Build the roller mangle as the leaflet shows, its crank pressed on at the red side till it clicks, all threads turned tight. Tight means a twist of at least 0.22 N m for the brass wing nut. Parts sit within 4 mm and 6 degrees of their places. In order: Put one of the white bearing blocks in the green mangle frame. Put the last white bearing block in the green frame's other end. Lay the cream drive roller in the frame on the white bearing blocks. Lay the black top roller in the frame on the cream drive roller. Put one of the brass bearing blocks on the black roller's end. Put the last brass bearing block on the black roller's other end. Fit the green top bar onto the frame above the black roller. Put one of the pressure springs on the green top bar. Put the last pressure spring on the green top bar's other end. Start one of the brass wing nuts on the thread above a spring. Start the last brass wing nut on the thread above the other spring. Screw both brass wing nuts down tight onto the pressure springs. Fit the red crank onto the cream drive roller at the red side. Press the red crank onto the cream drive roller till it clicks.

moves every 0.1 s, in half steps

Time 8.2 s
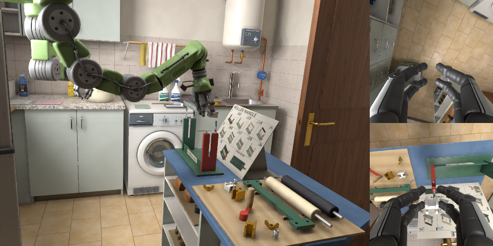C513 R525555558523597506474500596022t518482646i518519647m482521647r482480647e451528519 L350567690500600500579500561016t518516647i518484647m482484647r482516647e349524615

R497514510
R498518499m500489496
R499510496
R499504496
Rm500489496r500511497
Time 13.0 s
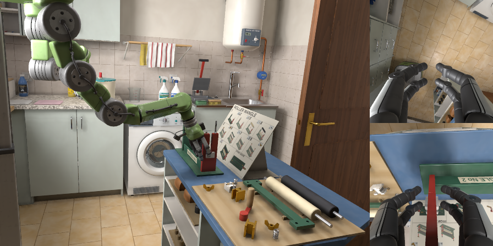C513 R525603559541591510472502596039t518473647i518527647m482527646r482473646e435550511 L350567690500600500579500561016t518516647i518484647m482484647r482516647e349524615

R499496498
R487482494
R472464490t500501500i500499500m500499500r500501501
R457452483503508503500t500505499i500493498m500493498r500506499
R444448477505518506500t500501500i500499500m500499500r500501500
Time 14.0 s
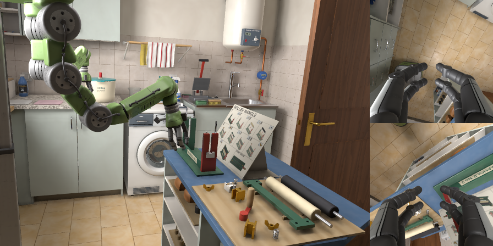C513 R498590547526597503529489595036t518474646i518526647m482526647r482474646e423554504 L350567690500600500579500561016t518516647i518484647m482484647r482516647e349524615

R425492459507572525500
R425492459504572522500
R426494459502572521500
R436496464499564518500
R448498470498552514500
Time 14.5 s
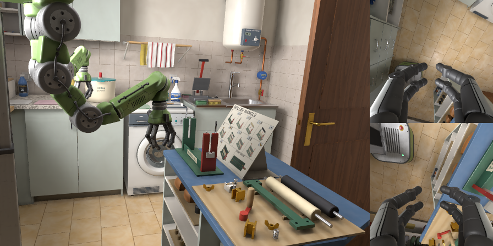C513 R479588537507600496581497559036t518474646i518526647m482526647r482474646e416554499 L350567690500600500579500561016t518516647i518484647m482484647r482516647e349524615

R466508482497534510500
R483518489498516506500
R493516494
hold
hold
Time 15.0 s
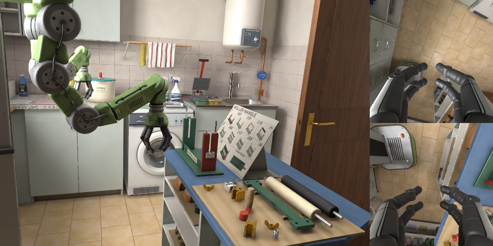C513 R475590535503600494587500549036t518474646i518526647m482526647r482474646e414554497 L350567690500600500579500561016t518516647i518484647m482484647r482516647e349524615

Re498480499
hold
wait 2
B504498499
B512494497
B522489495
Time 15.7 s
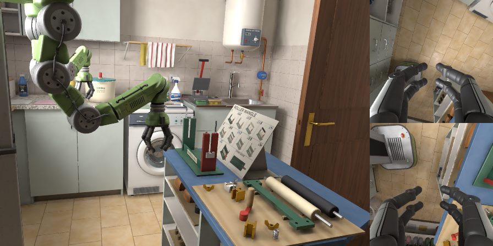C513 R478590535504600494587500549036t518474646i518526647m482526647r482474646e416554497 L353567690501600500580499560016t518516647i518484647m482484647r482516647e352524615

B531484493
B538480491
B544476489
B548474488
B551473488
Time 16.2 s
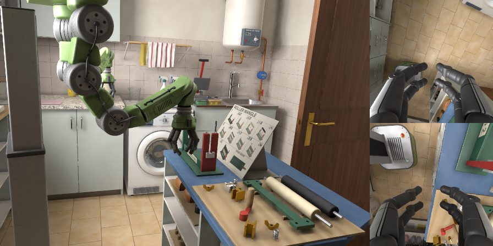C513 R506591531503600494589500546036t518474646i518526647m482526647r482474646e440554496 L388567691500600500582500557016t518516647i518484647m482484647r482516647e380524616

B552473488
B552473488
B550474488
B546476489
B540479490
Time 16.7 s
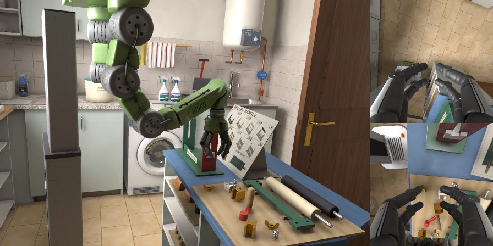C513 R537591526502600494591500542036t518474646i518526647m482526647r482474646e470554494 L427567692500600500584500554016t518516647i518484647m482484647r482516647e416524617

B533483492
B525487494
L490498498 B517491496
B507496498
hold
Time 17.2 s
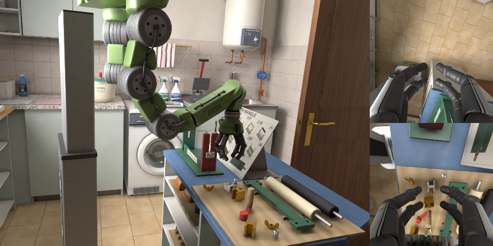C513 R549591523502600494592500540036t518474646i518526647m482526647r482474646e482554492 L441567690500600500585500552016t518516647i518484647m482484647r482516647e431524616

hold
hold
hold
hold
hold
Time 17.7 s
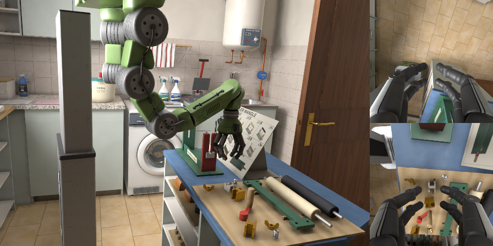C513 R548591524503600494592500540036t518474646i518526647m482526647r482474646e483554493 L440567691500600500585500552016t518516647i518484647m482484647r482516647e431524617

hold
hold
hold
R498502498 L496502497
R500514498e502514500 L500514498e502514500
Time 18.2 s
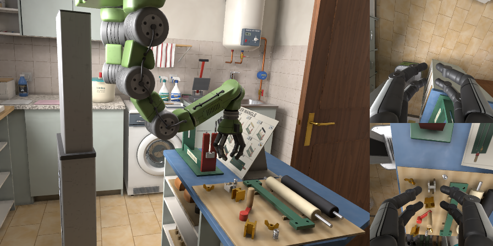C513 R548591524503600494592500540036t518474646i518526647m482526647r482474646e483554493 L439568691500600500585500552016t518516647i518484647m482484647r482516647e431524617

R500530498e502530500 L502528498e502530500
R500542498e500540500 L501540496e500542500
R500542498e500542500 L501538496e500542500
R498532498e502536500 L498530498e500534502
R499514496e502520500 L496514497e500520502
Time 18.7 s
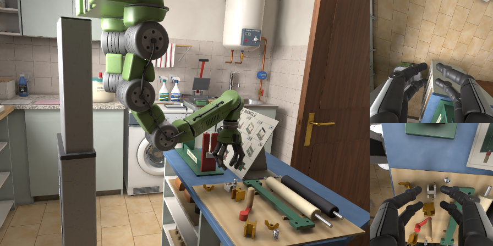C513 R548601524503600494592500540036t518474646i518526647m482526647r482474646e483564493 L440578691500600500585500552016t518516647i518484647m482484647r482516647e431534617

Le500506500
hold
R498500498
hold
hold
R498510500
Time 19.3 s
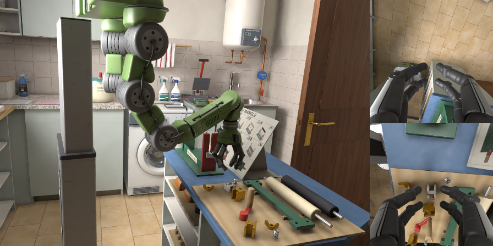C513 R548601524503600494592500540036t518474646i518526647m482526647r482474646e483565493 L440578691500600500585500552016t518516647i518484647m482484647r482516647e431535617

R497524504
R499526504
R500524502
R498520500500502500500
R498516498
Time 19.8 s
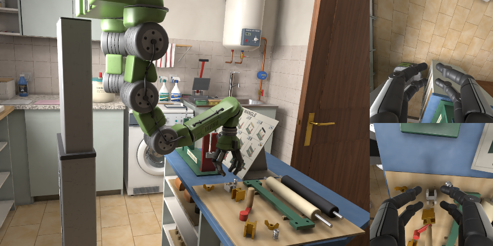C513 R548608525502600493592501539036t518474646i518526647m482526647r482474646e482568493 L440578691500600500585500552016t518516647i518484647m482484647r482516647e431535617

R498510498
hold
hold
hold
hold
R501514496
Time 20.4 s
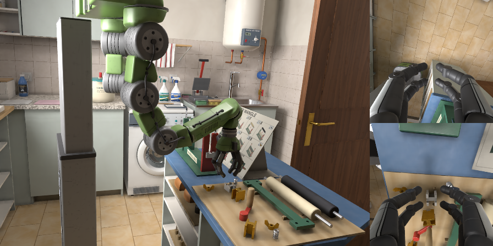C513 R548609525503600493592500539036t518474646i518526647m482526647r482474646e482568492 L440578691500600500585500552016t518516647i518484647m482484647r482516647e431535617

R499530496
R499534496500498498500
R500532498t500502500i500497500m500497500r500502500
R500526498t500505500i500495500m500495500r500504500
R498520498i500495500m500495500
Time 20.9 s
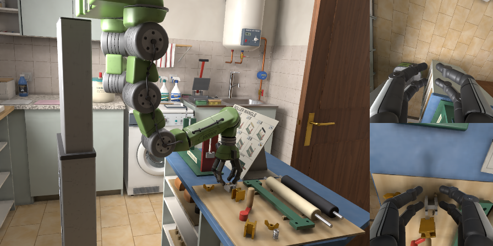C513 R548618524503600493592500540030t518477646i518523647m482523647r482476646e480570492 L440578691500600500585500552016t518516647i518484647m482484647r482516647e431535617

Rt500505500i500495500m500495500r500504500
R498502498t500501500i500499500m500499500r500500501
Rt500510496i500485494m500484494r500515495
Rt500521491i500469485m500468485r500531486
Rt500527486i500462477m500459476r500541477
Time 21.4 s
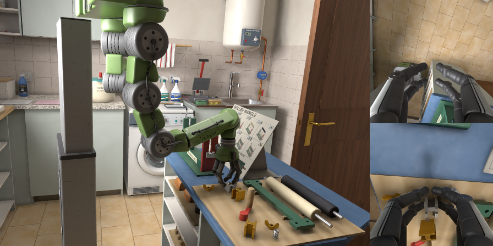C513 R548619525503600493592500540000t518492642i518503640m482519646r482479646e480570491 L440578691500600500585500552016t518516647i518484647m482484647r482516647e431535617

Rt500516491i500477486m500464480r500537480
R500496498t500489505i500517508m500501501r500502501
R500476498t500488505i500518508
R500454500t500488505m500501501
R503432507502496500500t500494502r500504500
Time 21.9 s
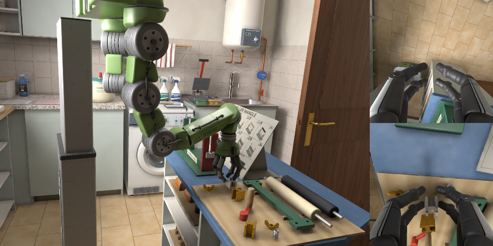C513 R548612525503600494591500541022t518481646i518518646m482521647r482479647e481569492 L440578691500600500585500552016t518516647i518484647m482484647r482516647e431535617

R507416518502488500500m500498500
R516406533500480502500t500501500i500501500m500497500r500504499
R522402547500474502500t500501500r500504499
R525398553502470502500i500499500m500496499r500505499 L500498498
R523396553502470500500m500495498r500505498
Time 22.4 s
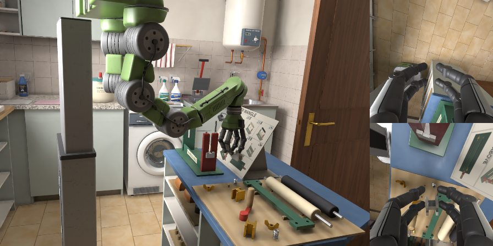C513 R553586537503600495580500560023t518481647i518519647m482522648r482480648e490554499 L440578691500600500585500552016t518516647i518484647m482484647r482516647e431535617

R522394555502470500500
R520396557502468500500m500494498
R511402563502466500500
R501408573502464498500m500493498r500505498
R485422581500464498500
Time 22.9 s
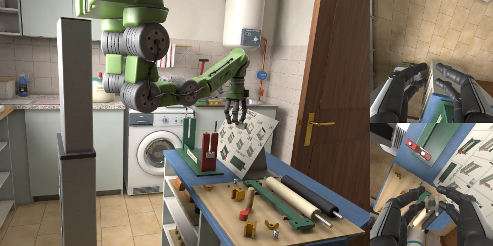C513 R556559555505600497557500582022t518481647i518519647m482521647r482480647e499528510 L440577691500600500585500552016t518516647i518484647m482484647r482516647e431535617

R468438588500462500500m500493498r500506498
R452456593502464500500m500492498
R442470593502466500500
R432484591502466500500r500507498e481478545 Le500502502
R428494591502468498500m500492498e478480543 Le502504502
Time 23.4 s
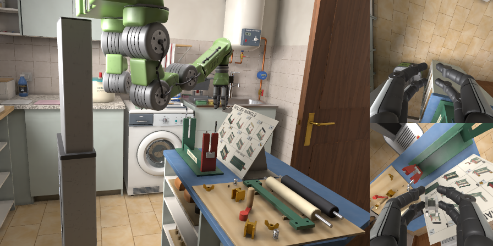C513 R541550582505600498526500596022t518481647i518519647m482521647r482480647e497516523 L440578691500600500585500552016t518516647i518484647m482484647r482516647e431535616

R427498588502470498500e477488549
R427498588502470500500m500491497r500508498e480494553
R427500588502470500500e481496558
R428500591502470498500e479492559
R428498591502470498500m500491497r500509498 Le500494502
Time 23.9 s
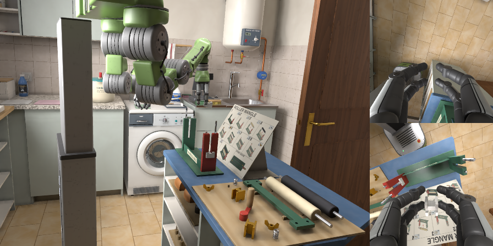C513 R521551608506600500498500600022t518481647i518519647m482520647r482479647e491513538 L440578691500600500585500552016t518516647i518484647m482484647r482516647e431536617

R427498588502470500500
R432500581502472498500m500490497
R440502572504476499500r500510497
R451512558504480501500
R464528542502484500500r500511497
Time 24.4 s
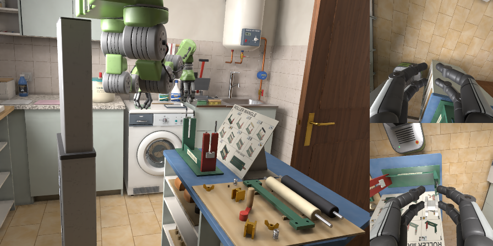C513 R505553628506600501474500597022t518481647i518519647m482520647r482479647e484509553 L440578691500600500585500552016t518516647i518484647m482484647r482516647e431535616

R481544525502490498500
R492556511
R498558500m500489497r500511496
R499550496502500500500r500512496
R501534496
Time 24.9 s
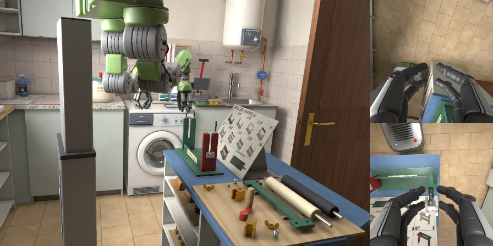C513 R503566631507600502471500596022t518481647i518519647m482520647r482480647e483517555 L440577691500600500585500552016t518516647i518484647m482484647r482516647e431535616

R501522496
R499510496r500512496
Rm500488496
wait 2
Rm500487496r500513496
hold
Rr500513495
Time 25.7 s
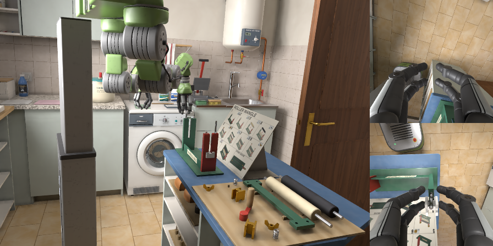C513 R503569631507600502471500596022t518481647i518519647m482520647r482480647e483519555 L440578691500600500585500552016t518516647i518484647m482484647r482516647e431535616

hold
R499500496500500498500m500486496
R499506496504500491500
R499514496505500483500r500513495
R497518495505500483500
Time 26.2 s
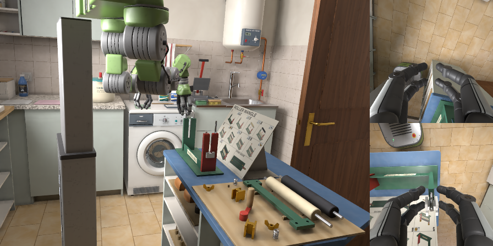C513 R503571631513599504471500596022t518481647i518519647m482520647r482480646e481522553 L440578691500600500585500552016t518516647i518484647m482484647r482516647e431535616

R497520495504500489500m500485495r500514496
R499522496501500494500
R501526496501500496500
R500534498504500491500
R497546495505500483500m500485494r500514495
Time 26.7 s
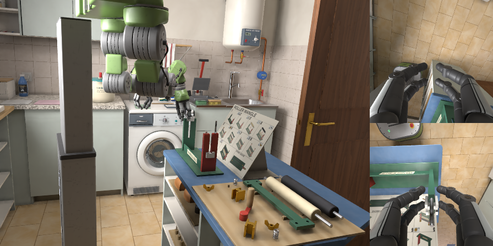C513 R503578631522597507471500596022t518481647i518519647m482520647r482480647e478528551 L440578691500600500585500552016t518516647i518484647m482484647r482516647e431535616

R495554495509500473500
R495560495510500469500m500484494r500515495
R499566496506500479500
R500566498
R500554498
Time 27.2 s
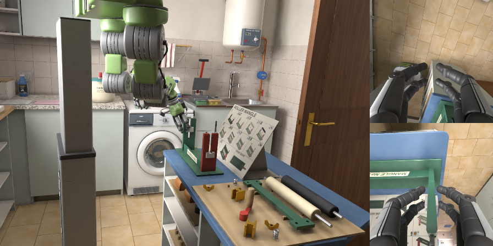C513 R503595631540591511471501596022t518481647i518519647m482520647r482480647e473539547 L440577691500600500585500552016t518516647i518484647m482484647r482516647e431535616

R498540498
R499528496
R499520496t500497500i500503500m500487495r500513495
Rt500492500i500509500m500493496r500507496
Rm500495496r500505496
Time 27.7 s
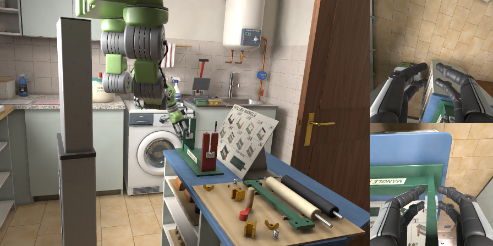C513 R503602631540591512471500596028t518478647i518521647m482520646r482479646e473541546 L440577691500600500585500552016t518516647i518484647m482484647r482516647e431535616

R501500496m500496496r500504496
Rm500497497r500503497
Rm500498499r500502499
Rm500499500r500501500
Rm500500501r500499500
Rm500501501r500499501
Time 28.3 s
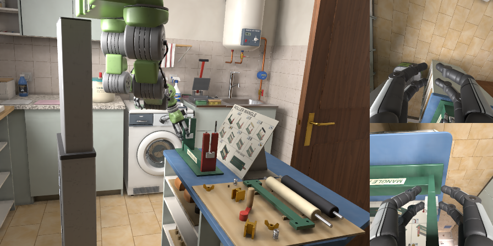C513 R503603631539591512471500596039t518473647i518528647m482522645r482478644e473541546 L440578691500600500585500552016t518516647i518484647m482484647r482516647e431535616

R498498498m500502501r500498501
Rm500502501r500496502
Rm500504501r500496501
Rm500504501r500496501
hold
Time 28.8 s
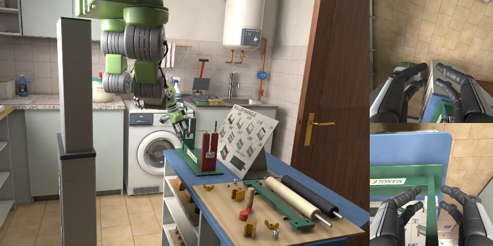C513 R503603631539591512471500596039t518473647i518528647m482526646r482473646e473541546 L440578691500600500585500552016t518516647i518484647m482484647r482516647e431535616

hold
hold
R485480493
R472460487t500497500i500502500m500503500r500497500
R463448479500498498500t500492500i500508500m500509500r500492500
R463444469498496500500t500492500r500492500
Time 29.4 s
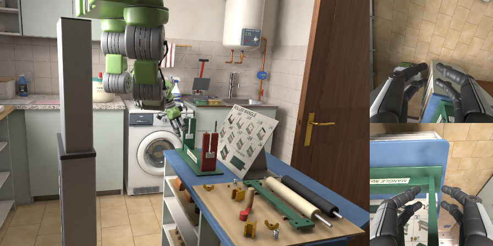C513 R498596629540591512471500596044t518470647i518530647m482529646r482470646e470542544 L440578691500600500585500552016t518516647i518484647m482484647r482516647e431535616

R473444448496490501500m500506500
R483448428492486501500
R491450407490482500500
R493446395487478502500
R492446389486476501500
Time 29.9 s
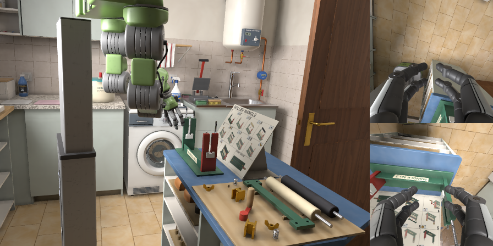C513 R493581608537592513456505590055t518465647i518535647m482535646r482465646e469546526 L440578691500600500585500552016t518516647i518484647m482484647r482516647e431535616

R492446389486474501500
R498448388486474501500
R506454387485474503500
R525464387485472503500
R541474388483470503500
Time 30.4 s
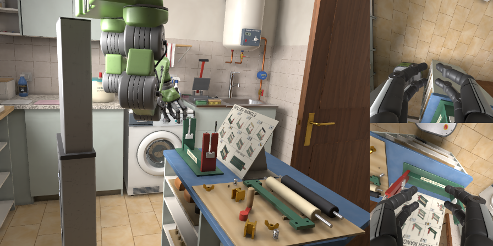C513 R494568578531594512434513574055t518465647i518535647m482535646r482465646e469543502 L440578691500600500585500552016t518516647i518484647m482484647r482516647e431535617

R560490393483470503500e504494425
R577504404486470501500e499504439
R587516416487472502500e496508457 Le500500500
R595524426487472502500
R600532431489472502500
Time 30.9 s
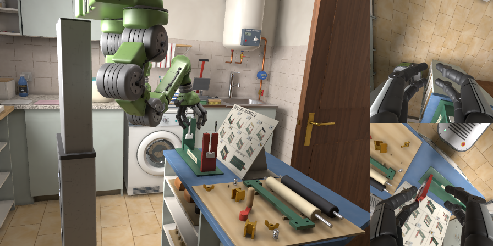C513 R515570554525596509416517551055t518465647i518535647m482535646r482465646e469544487 L440578691500600500585500552016t518516647i518484647m482484647r482516647e431535617

R602534433489474502500
R601534435490476500500
R601536435492474501500
R601536435491474502500
R603534436492474501500
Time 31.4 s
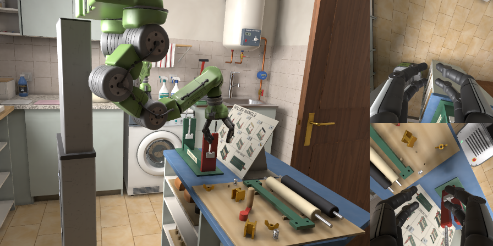C513 R542579537520598507405517527055t518465647i518535647m482535646r482465646e473545489 L440577691500600500585500552016t518516647i518484647m482484647r482516647e431535617

R603536436492474501500
R601534435494474501500
R601534435494472501500
R603534436494472501500
R603534436494474501500
